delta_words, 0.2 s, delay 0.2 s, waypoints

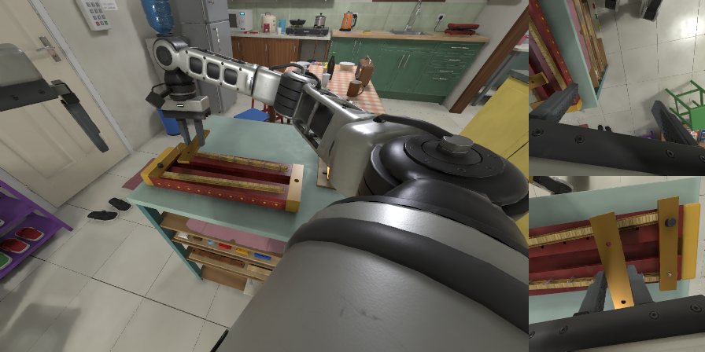R -204 292 444, -1 99 -13, -99 1 13, 32. L -287 152 180, 0 100 0, -63 0 -77, 110. Base. Head -51 44. Camera 427, 0 70 71, 100 0 0

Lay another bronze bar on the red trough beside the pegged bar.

R left 41 down 14 near 4 cw 4 tipleft 1 close 16 L away 1 B500500500
